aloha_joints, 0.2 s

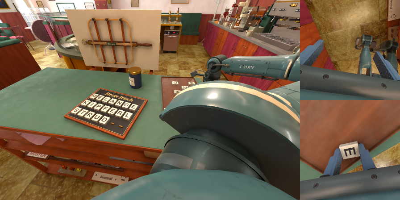R joints 73 136 -90 114 -83 74 -24, 110 -591 22, 0 0 -100, 2 -100 0, 37. L joints 4 111 16 124 119 -94 37, 309 349 190, 0 0 -100, 0 -100 0, 110. Torso joints 265. Base. Head -55 40. Camera 78 -70 411, 44 -63 -64, -82 -57 0
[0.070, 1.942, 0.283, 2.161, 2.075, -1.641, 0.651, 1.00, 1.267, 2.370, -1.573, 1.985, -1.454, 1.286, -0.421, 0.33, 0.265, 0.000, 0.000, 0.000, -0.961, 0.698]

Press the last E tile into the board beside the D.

[0.071, 1.941, 0.282, 2.161, 2.075, -1.642, 0.650, 1.00, 1.261, 2.377, -1.546, 1.987, -1.440, 1.306, -0.424, 0.24, 0.265, 0.000, 0.000, 0.000, -0.961, 0.698]
